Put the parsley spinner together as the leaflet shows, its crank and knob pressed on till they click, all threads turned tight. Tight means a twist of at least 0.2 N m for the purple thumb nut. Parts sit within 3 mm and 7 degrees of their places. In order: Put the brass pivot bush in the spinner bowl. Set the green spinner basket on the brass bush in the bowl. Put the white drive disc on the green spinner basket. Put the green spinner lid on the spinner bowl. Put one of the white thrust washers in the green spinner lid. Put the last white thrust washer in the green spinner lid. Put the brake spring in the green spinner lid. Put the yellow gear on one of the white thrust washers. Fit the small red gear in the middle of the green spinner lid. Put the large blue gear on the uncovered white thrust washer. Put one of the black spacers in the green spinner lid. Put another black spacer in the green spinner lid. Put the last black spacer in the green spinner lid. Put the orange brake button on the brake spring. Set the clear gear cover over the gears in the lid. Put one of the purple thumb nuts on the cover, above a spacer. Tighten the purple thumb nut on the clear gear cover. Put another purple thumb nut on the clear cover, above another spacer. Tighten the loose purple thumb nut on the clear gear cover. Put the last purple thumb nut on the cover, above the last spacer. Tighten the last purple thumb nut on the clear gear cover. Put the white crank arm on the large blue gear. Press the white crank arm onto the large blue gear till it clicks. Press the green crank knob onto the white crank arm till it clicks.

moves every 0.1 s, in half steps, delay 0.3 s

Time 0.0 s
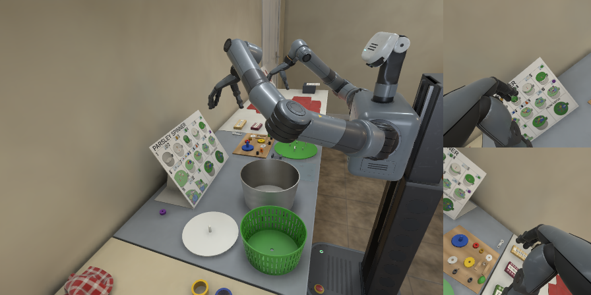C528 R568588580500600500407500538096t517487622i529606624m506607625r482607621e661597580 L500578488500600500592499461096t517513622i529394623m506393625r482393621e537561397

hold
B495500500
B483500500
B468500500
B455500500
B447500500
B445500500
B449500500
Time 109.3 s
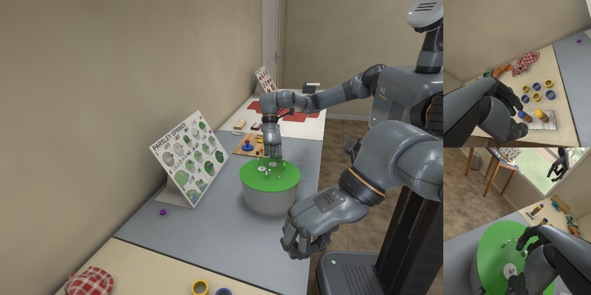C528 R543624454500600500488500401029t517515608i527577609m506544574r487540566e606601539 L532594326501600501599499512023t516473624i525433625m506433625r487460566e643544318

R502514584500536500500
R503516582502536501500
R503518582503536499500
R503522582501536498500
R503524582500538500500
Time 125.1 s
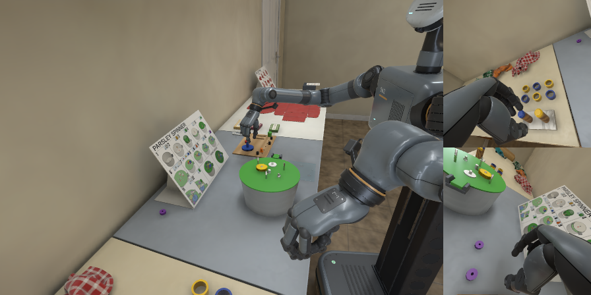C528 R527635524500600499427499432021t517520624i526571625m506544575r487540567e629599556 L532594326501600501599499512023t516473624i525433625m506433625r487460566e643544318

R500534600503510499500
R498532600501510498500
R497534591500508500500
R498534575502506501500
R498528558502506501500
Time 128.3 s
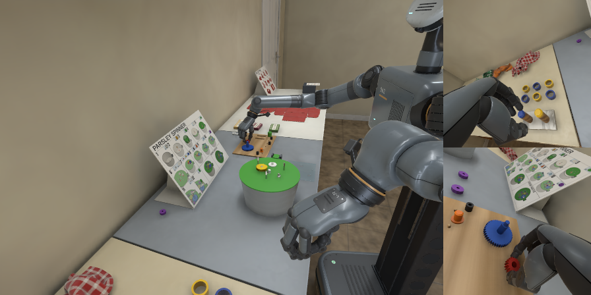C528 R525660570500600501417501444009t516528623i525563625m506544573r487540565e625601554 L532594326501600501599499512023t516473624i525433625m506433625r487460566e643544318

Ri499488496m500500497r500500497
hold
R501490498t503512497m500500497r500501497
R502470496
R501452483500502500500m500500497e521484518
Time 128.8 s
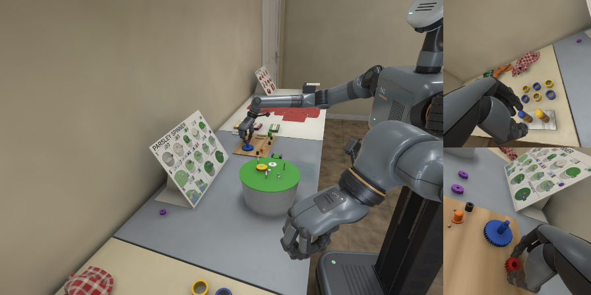C528 R525660570500600501417501444009t516528623i525563624m506544568r487540560e625601554 L532594326501600501599499512023t516473624i525433625m506433625r487460566e643544318

R502442460500504500500r500501499
R507444435500504500500
R507448420500504500500
R505456408498504499500
R505464404498506499500
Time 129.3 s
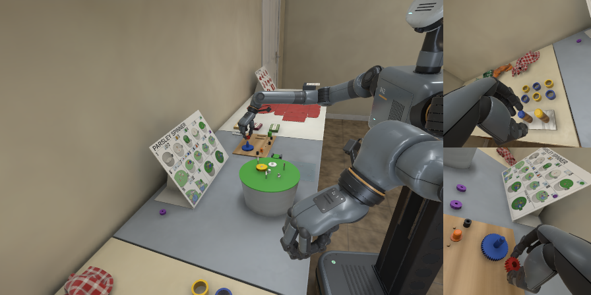C528 R526650563500600501416501445009t516528623i525563624m506544564r487542557e629598557 L532594326501600501599499512023t516473624i525433625m506433625r487460566e643544318

R506470402500506500500
R508472403500504500500
R508472401498504499500
R506472402498506499500
R506470402498506499500
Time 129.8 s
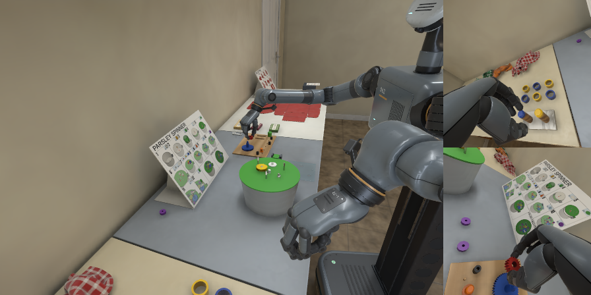C528 R527639537500600501414500449009t516528623i525563624m506544564r487542557e635598559 L532594326501600501599499512023t516473624i525433625m506433625r487460566e643544318

R506470402500504500500
R506472402500504500500
R508472403500506500500
R508472403500506500500
R507470400498504499500
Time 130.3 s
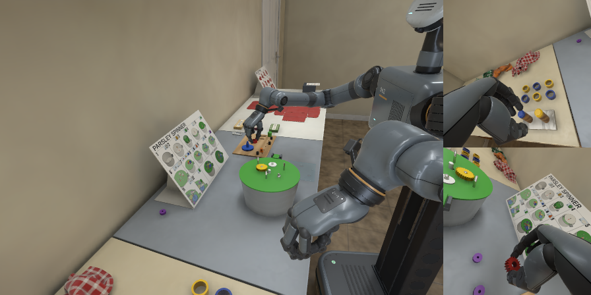C528 R529631510500600500412500453009t516528623i525563624m506544564r487542557e632601556 L532594326501600501599499512023t516473624i525433625m506433625r487460566e643544318

R506470402498504499500t504513497m500501499r500501499
R506472402500506500500
R506472402500506500500
R507472400499506502500
R507482400499506502500
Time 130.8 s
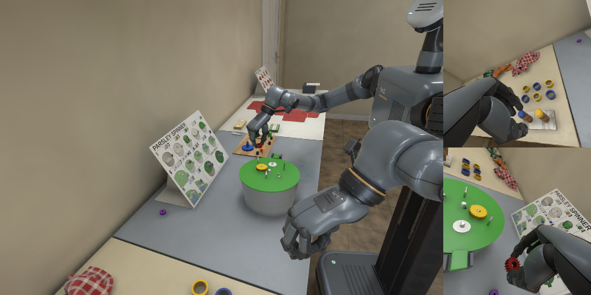C528 R531623483501600500409501457009t517528623i525563624m506545564r486543556e620604549 L532594326501600501599499512023t516473624i525433625m506433625r487460566e643544318

R508496401500506500500
R507506405500504500500
R506514417500504500500
R506518433500504500500
R505516450
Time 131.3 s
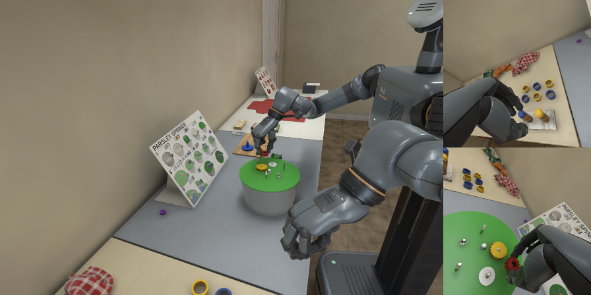C528 R533619456501600500407501463010t517528623i525563624m506545563r486543556e606605535 L532594326501600501599499512023t516473624i525433625m506433625r487460566e643544318

R503510469499502502500
R502504486
hold
hold
hold
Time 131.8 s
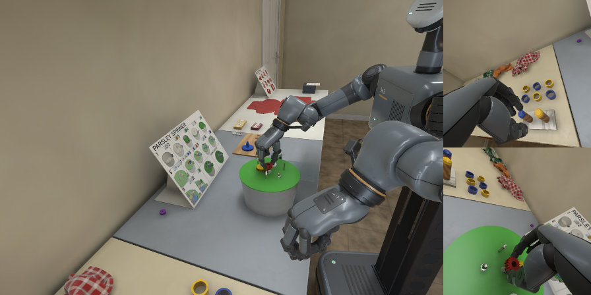C528 R534623442501600500406501465010t517528623i525563624m506545563r486543556e600607524 L532594326501600501599499512023t516473624i525433625m506433625r487460566e643544318

hold
R499508502
R501514503501500498500
R501514503
R500510500t501513497
R500510500
R502510501
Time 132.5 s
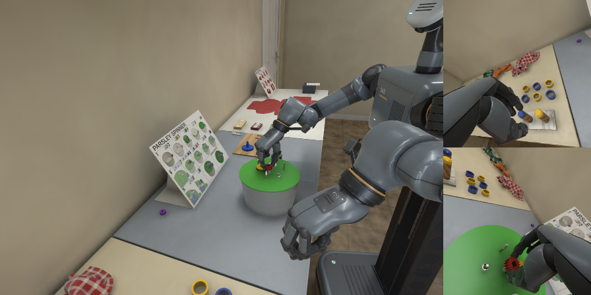C528 R535624442501600500406501465010t517528623i525563624m506545563r486543556e601608524 L532594326501600501599499512023t516473624i525433625m506433625r487460566e643544318

hold
R500506500
hold
hold
R500504500
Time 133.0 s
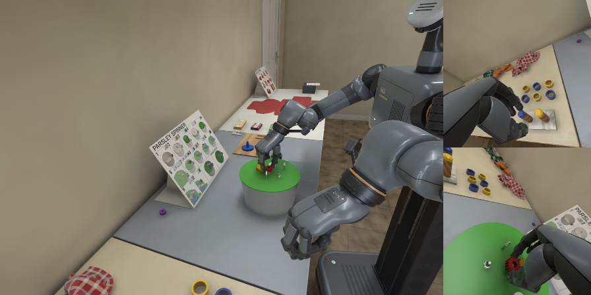C528 R535627442501600500406501465009t516528623i525563624m506545563r486543556e601608524 L532594326501600501599499512023t516473624i525433625m506433625r487460566e643544318

R500508500
R500512500
R500512500t503510498i499491498
Rt501503499i500497499
Rt500499500i500501500
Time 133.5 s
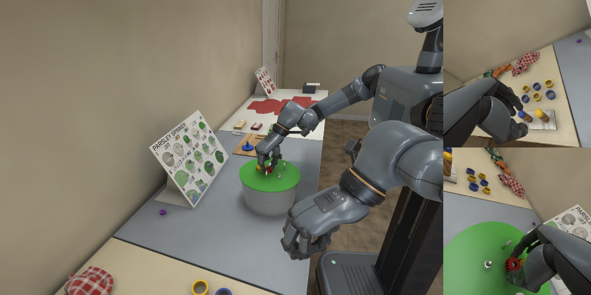C528 R535628442501600500406501465009t516528623i525563624m506545563r486543556e602609524 L532594326501600501599499512023t516473624i525433625m506433625r487460566e643544318

Ri500502500
Rt500499500i500502500
Rt500498500i500503500
Rt500496500i500506500m500500502r500499502
Rt501495500i501507501m500499505r500499505
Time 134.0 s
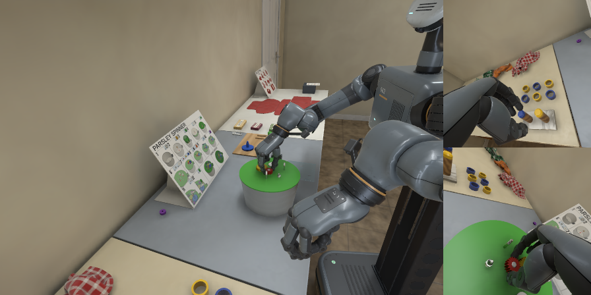C528 R535629442501600500406501465012t516526624i525564624m506545563r486543556e602609524 L532594326501600501599499512023t516473624i525433625m506433625r487460566e643544318

Ri501507501m500500506r500499505
Rm500500506r500499505
Rt501500500i500505501m500500506r500499505
Rt500501500m500499505r500499505
hold
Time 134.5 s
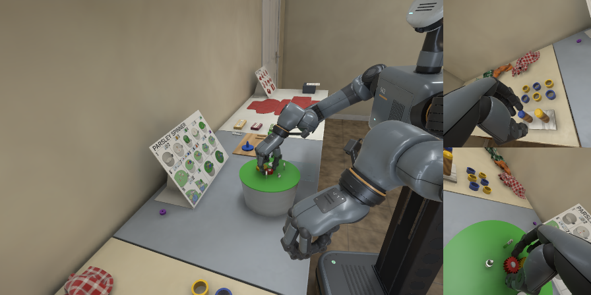C528 R535629442501600500406501465019t516521624i526569625m506544568r487542560e602609524 L532594326501600501599499512023t516473624i525433625m506433625r487460566e643544318

hold
R499484502t500497500i501506500
R499464502i501507500
R500456500t500495500i500504500
R501460498i500500499
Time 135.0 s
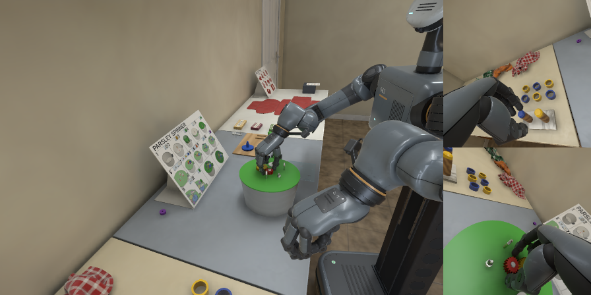C528 R535629442501600500406501465019t517522624i526571625m506544574r487540566e602609524 L532594326501600501599499512023t516473624i525433625m506433625r487460566e643544318

R500476500i500498500
hold
hold
R500500500
hold
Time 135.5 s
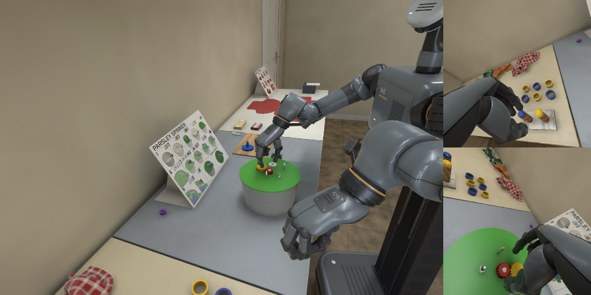C528 R535620442501600500406501465027t517517624i526577625m506544574r487541566e599606523 L532594326501600501599499512023t516473624i525433625m506433625r487460566e643544318

Rt500497501i500505501m500500505
Rt500488501i501515501m500506522
Rt500478500i502522500m500529543
Rt500476498i502521498m500552542
Rt500482497i501514497m500554524
Ri501508498
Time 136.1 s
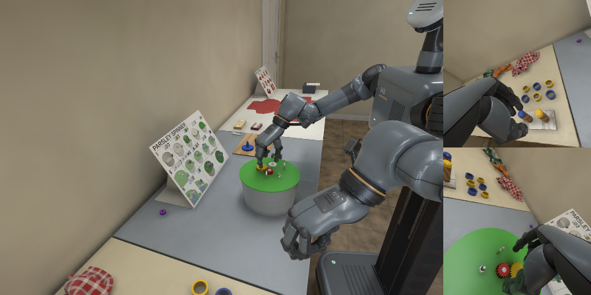C528 R535620442501600500406501465040t517509625i527586626m506546590r487541566e599606523 L532594326501600501599499512023t516473624i525433625m506433625r487460566e643544318

Rm500516500
hold
R499496502t500502501i499493501m500496500
R499480506t500508502i499489502m500489500
R499466517t500511502i499489501m500489500
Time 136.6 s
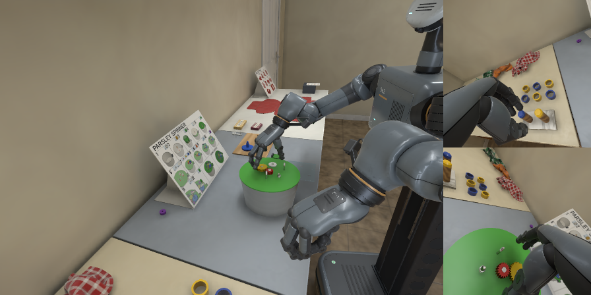C528 R535620442501600500406501465096t516487622i529606623m506605625r487541566e599606523 L532594326501600501599499512023t516473624i525433625m506433625r487460566e643544318

R497476547500498500500t500511501i499489500m500488500
R495494576t500512500i499490500m500488500
R493510595500498500500t500510500i499490500m500488500e542500564
R491518601500496500500t500510500i499490500m500488500
R491526601500496500500t500511500i499490500m500488500
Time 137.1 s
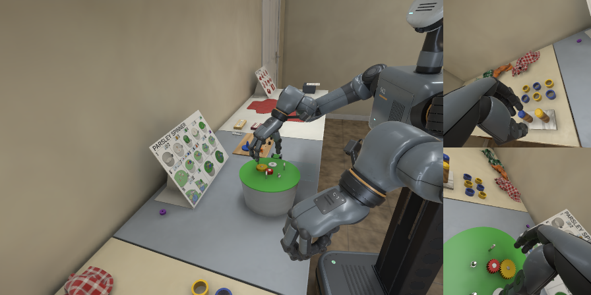C528 R534615449501600500406501465074t517500624i528590625m506591625r487541566e599605526 L532594326501600501599499512023t516473624i525433625m506433625r487460566e643544318

R492530597500496500500t500510500i499489500m500488500
R492532597500496500500t500509500i499494500m500494500
R492532597t500509500i499493500m500496500
R492534599500498500500t500501499i500496499m500498499
R492534599500496500500t501505499i499494499m500495499r500500498
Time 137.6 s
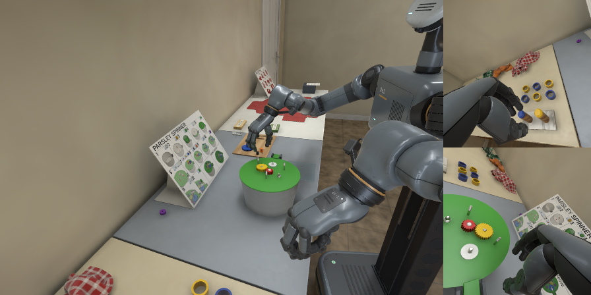C528 R532621476501600500408500461041t517516624i526574625m506572625r487541566e613606542 L532594326501600501599499512023t516473624i525433625m506433625r487460566e643544318

R492534599500496500500t500504500i500499500m500499500r500500501
R492532599500496500500t500504500i500499500m500499500r500499500
R492532599t499500500i500502500m500502500r500500501
R491534596500498500500t500501500i500501500m500501500
R492534597500496500500
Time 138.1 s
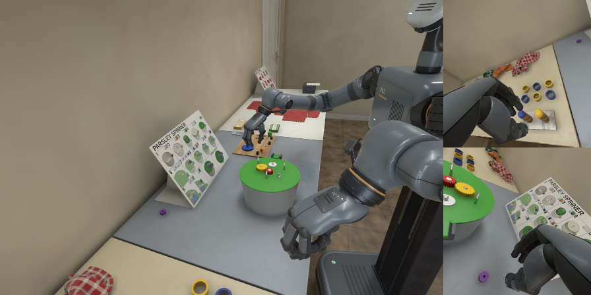C528 R529629500500600500409500459028t517523623i525568624m506568624r487540566e627604552 L532594326501600501599499512023t516473624i525433625m506433625r487460566e643544318

R492532597t500501500
R492532597500498500500
R491532596500496500500
R492528588
R494526574500498500500
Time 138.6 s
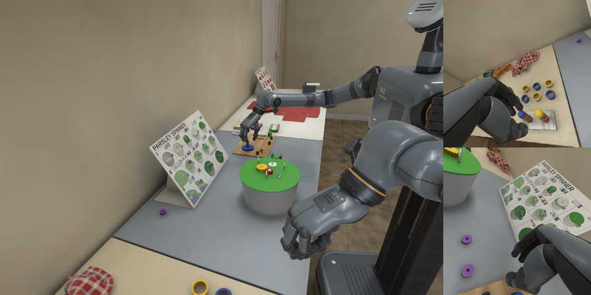C528 R527639530500600500410500456028t517525623i526569625m506569624r487540567e634601557 L532594326501600501599499512023t516473624i525433625m506433625r487460566e643544318

R495528550
R498530525
R499522508502500501500
hold
hold
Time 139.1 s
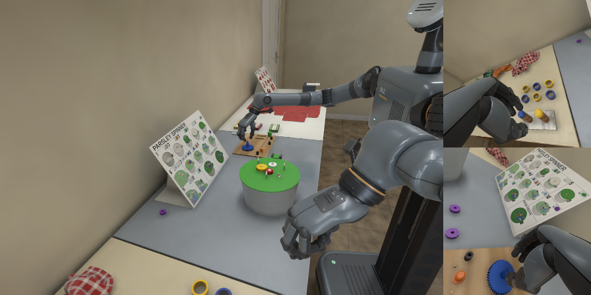C528 R525648549500600500411500454028t517525623i526569625m506569624r487540567e634600558 L532594326501600501599499512023t516473624i525433625m506433625r487460566e643544318

hold
R503516499
R503532499
R500532500
R500524500
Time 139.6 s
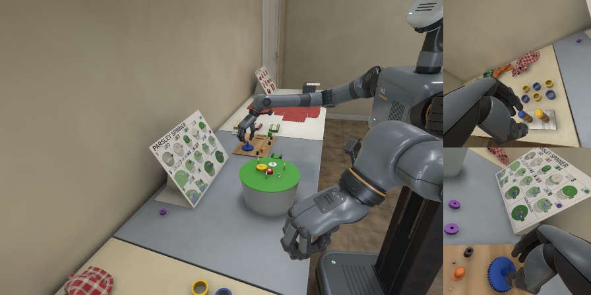C528 R524650550500600500411500454028t517525623i526569625m506569624r487540567e633601557 L532594326501600501599499512023t516473624i525433625m506433625r487460566e643544318

R500520500
R500516500
R500508500
hold
hold
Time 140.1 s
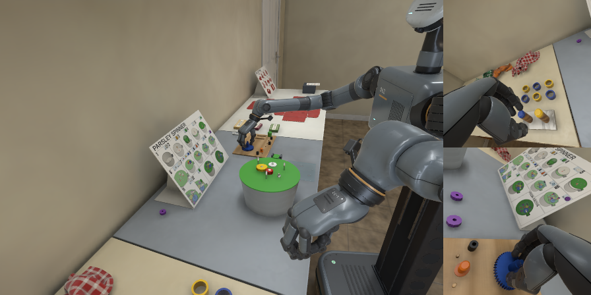C528 R525657550500600500411500454028t517525623i526569625m506569624r487540567e633603556 L532594326501600501599499512023t516473624i525433625m506433625r487460566e643544318

Rt500502500i500497500m500498500
Rt500504500i500495500m500496500
Rt500504500i500495500m500496500
Rt500504500i500495500m500496500
Rt500504500i500495500m500496500
Ri500495500m500496500
Rt500504500i499495500m500495500
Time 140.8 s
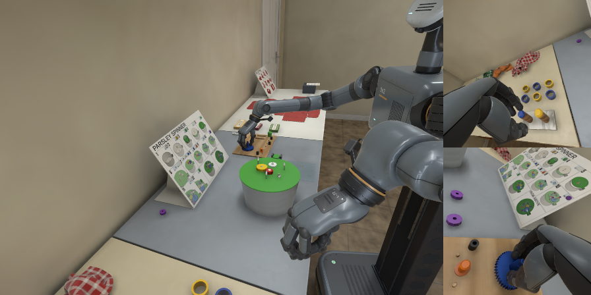C528 R525658550500600500411500454021t517528623i525565625m506566624r487540567e633604555 L532594326501600501599499512023t516473624i525433625m506433625r487460566e643544318

Rt500504500i499495500m500495500
Rt500499500i500499500m500495500
Rm500495500
Rt501506498i500495498m500499499
Rt501515496i499492498m500497498r500500497
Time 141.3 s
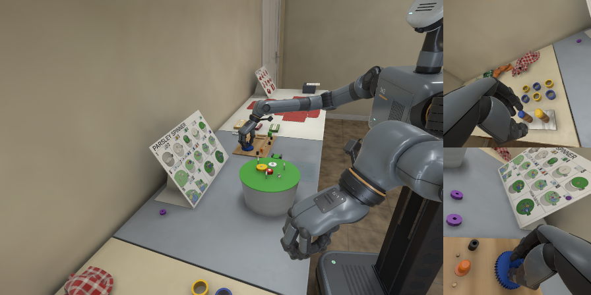C528 R525658550500600500411500454010t517532624i525559625m506559624r487540567e633604555 L532594326501600501599499512023t516473624i525433625m506433625r487460566e643544318

Rt501517495i499492497m500497497
Rm500495498r500500497
Rt502514496i499492497r500500497
Ri499491497m500494497r500500497
Rt503515496r500500497
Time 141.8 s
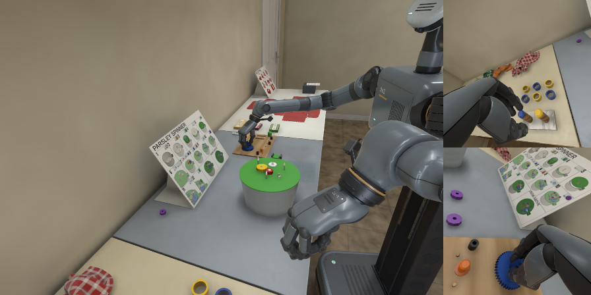C528 R525658550500600500411500454007t516533623i524557625m506557624r487540564e633604555 L532594326501600501599499512023t516473624i525433625m506433625r487460566e643544318

R500496500
R500480496r500501497
R501460487
R506452461t502515495r500501498
R514456434r500501498e513490510
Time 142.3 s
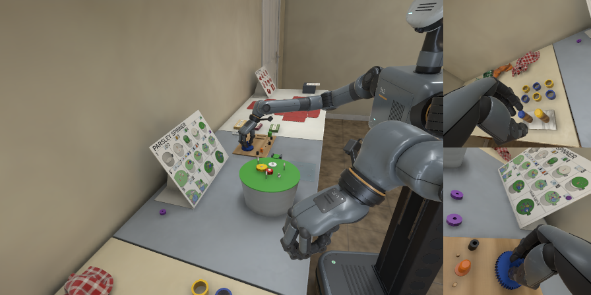C528 R525658550500600500411500454007t517534623i524557625m506557624r487541560e633604555 L532594326501600501599499512023t516473624i525433625m506433625r487460566e643544318

R515458415t502516494i499490496m500494497
R517458407t503518494i499488496m500493497r500501499
R516458404t503519493m500492496
R515458406
R516456404
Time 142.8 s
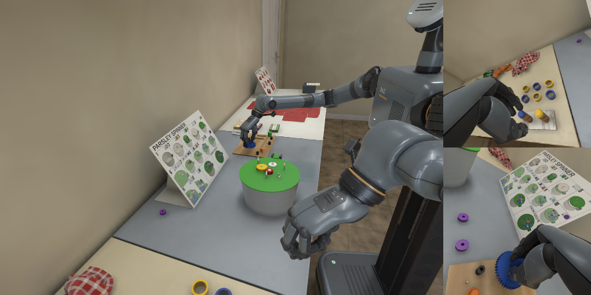C528 R527646537500600500411500454007t517534623i524558625m506557624r487542557e636601558 L532594326501600501599499512023t516473624i525433625m506433625r487460566e643544318

R516456404
R516458404
R516458404
R516458404
R516458404
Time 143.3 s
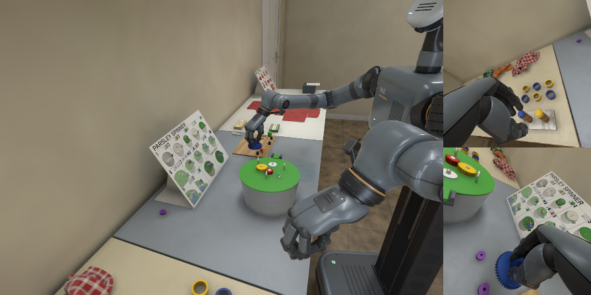C528 R532635510500600500411500454006t517534623i524557625m506557624r486543556e634603556 L532594326501600501599499512023t516473624i525433625m506433625r487460566e643544318

R516460404
R517464402
R517472401
R517480401
R517486407
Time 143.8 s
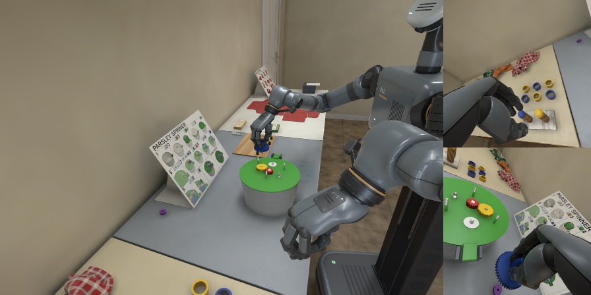C528 R536623484500600500411500454006t517534623i524557625m506557624r486543556e623604550 L532594326501600501599499512023t516473624i525433625m506433625r487460566e643544318

R514494419
R510506443
R506516467
R504514486
hold
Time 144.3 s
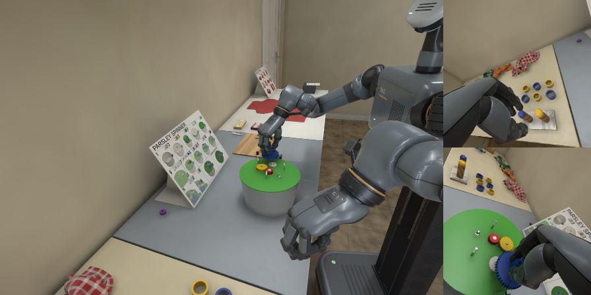C528 R540618460500600500411500454006t517534623i524557625m506557624r486543556e610606538 L532594326501600501599499512023t516473624i525433625m506433625r487460566e643544318

R500500500
hold
hold
hold
R502508501
R504516502
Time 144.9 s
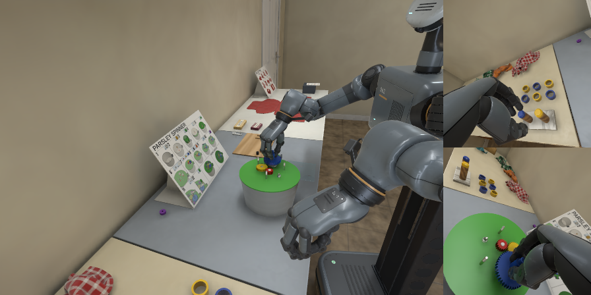C528 R541621454500600500411500454006t517534623i524557625m506557624r486543556e608607535 L532594326501600501599499512023t516473624i525433625m506433625r487460566e643544318

R502516501t503518494i499487495m500493497
R500512500
R500508500
hold
hold
